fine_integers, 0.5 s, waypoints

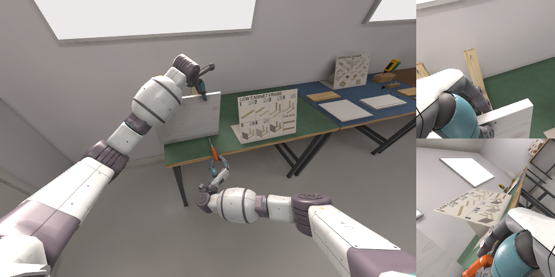R 658 -28 811, 97 25 -2, 25 -96 15, 13, tips 21 40 153, 34 75 155, 9 72 154. L 860 51 1108, 11 -33 -94, -95 -30 -1, 12, tips 22 -45 152, 33 -78 154, 9 -78 154. Base. Head 2 46. Camera 127 3 1536, 70 3 -72, 4 -100 0
65793,-2770,81111,-21438,-4401,-21457,1319,2101,3982,15277,3357,7524,15492,850,7158,15367,85973,5129,110799,23387,-17209,4286,1201,2182,-4548,15154,3300,-7777,15440,860,-7803,15373,0,0,0,365,8017

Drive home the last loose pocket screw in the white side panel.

66221,-2586,81112,-21422,-3953,-21141,0,2225,5881,14678,3145,6297,15103,859,6502,15034,85870,5131,110115,23392,-17194,4186,0,2300,-6652,14355,3120,-6361,14999,788,-6530,14847,-1,-2,-1,369,8016
